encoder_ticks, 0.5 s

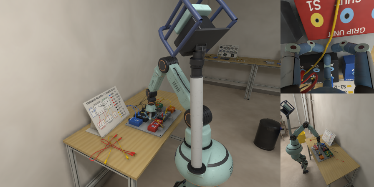R joints 28 36 107 6 31 -86, 408 -233 863, 0 0 -100, 61 79 0, 21, tips 0 -18 133, 16 9 133, -16 9 133. Torso joints 290. Base. Camera -203 926 1661, 48 -78 -39, -85 -53 0
2371,2454,3270,2116,2400,1070,21,0,-18,133,16,9,133,-16,9,133,290,0,0,2048

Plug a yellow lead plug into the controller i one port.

2376,2447,3268,2114,2410,1067,0,0,-9,133,7,5,133,-7,4,133,290,0,0,2048
